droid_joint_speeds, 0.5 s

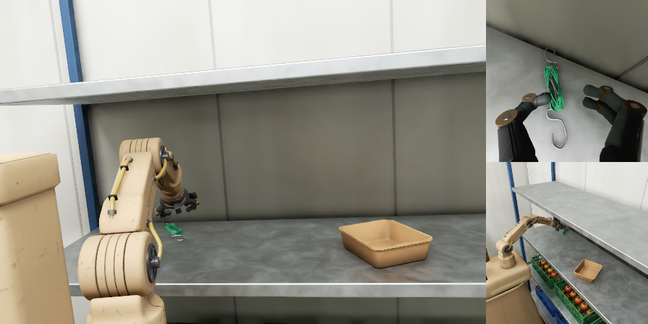R joints -10 51 64 12 14 55, 630 115 1107, 78 19 -60, 38 -90 20, 40, tips 0 -27 108, 10 27 109, -10 27 109. Torso joints 548. Camera -417 -258 1390, 98 16 -14, 15 -99 -8

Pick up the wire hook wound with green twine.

[-0.03, 0.11, -0.09, 0.03, -0.08, 0.01, 0.62, 0.000, 0.000, 0.000, 0.000, 0.000, 0.000, 0.000, 0.000, 0.000, 0.000]
